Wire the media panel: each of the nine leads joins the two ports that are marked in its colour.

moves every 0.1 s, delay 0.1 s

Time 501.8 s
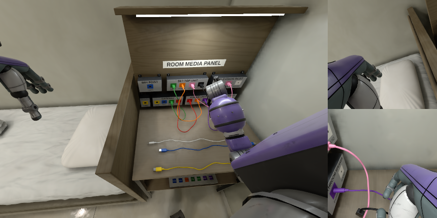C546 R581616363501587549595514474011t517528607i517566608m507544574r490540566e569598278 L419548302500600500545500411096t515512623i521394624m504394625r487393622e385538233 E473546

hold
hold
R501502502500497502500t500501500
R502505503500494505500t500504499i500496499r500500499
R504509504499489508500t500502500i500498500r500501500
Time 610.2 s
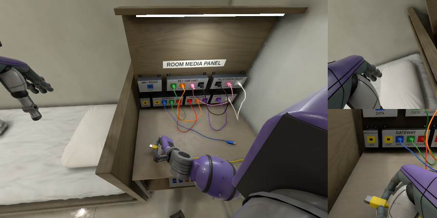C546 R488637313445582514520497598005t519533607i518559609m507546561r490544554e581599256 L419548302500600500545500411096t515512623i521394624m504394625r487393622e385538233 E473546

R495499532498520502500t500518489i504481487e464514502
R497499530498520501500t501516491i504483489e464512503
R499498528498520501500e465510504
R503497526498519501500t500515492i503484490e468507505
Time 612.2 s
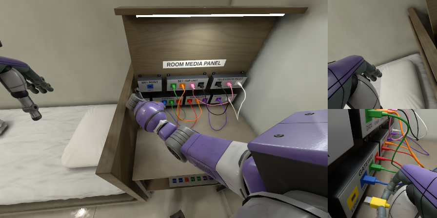C546 R489630375496586551600503503004t518533607i518559609m507545562r490544555e514587293 L419548302500600500545500411096t515512623i521394624m504394625r487393622e386538233 E473546

Rt502525483i506475480
R500500500t501520487i505478484m500501498r500501498
Rt501516490i504482488
R500500501500498500500t500514492i503484490m500500499r500500499
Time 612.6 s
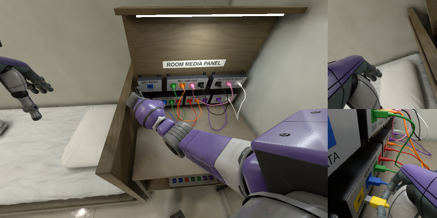C546 R489630377496586551600503503004t519533607i518559609m507545562r490544555e513585295 L419548302500600500545500411096t515512623i521394624m504394625r487393622e385538233 E473546

R499499502501493499500m500499501r500500501
R499498503501490499500
R499499503
R500500503
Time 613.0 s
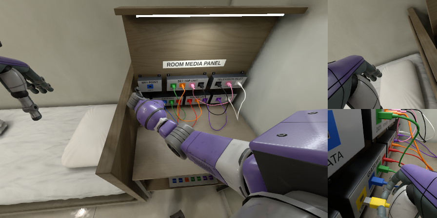C546 R488629378492585552599502512004t518533607i520559609m507545561r490544555e516588294 L419548302500600500545500411096t515512623i521394624m504394625r487393622e385538233 E473546

hold
hold
hold
R500499499499504500500
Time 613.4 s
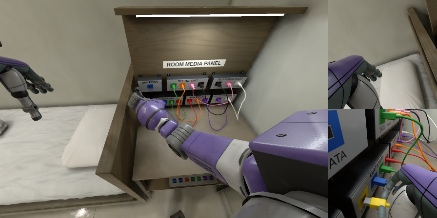C546 R488630378492585552599502512004t518533607i520559609m507545562r490544555e516587294 L419548302500600500545500411096t515512623i521394624m504394625r487393622e385538233 E473546

R500499498497509501500
R500499498497510501500e491486509
R500499499497508501500
hold
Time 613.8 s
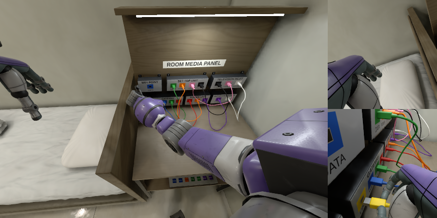C546 R488629378497587550600503502004t518533607i520559609m507545562r490544555e513584296 L419548302500600500545500411096t515512623i521394624m504394625r487393622e386538233 E473546

R500500501e500495505
Re502498504
hold
R500500500t503514493i502484489m500500501r500499500
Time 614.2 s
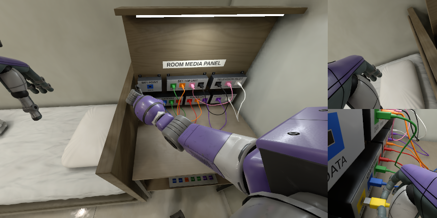C546 R488629378497587549600503500004t518533607i520559609m507545562r490544555e512581298 L419548302500600500545500411096t515512623i521394624m504394625r487393622e385538233 E473546

hold
hold
hold
hold
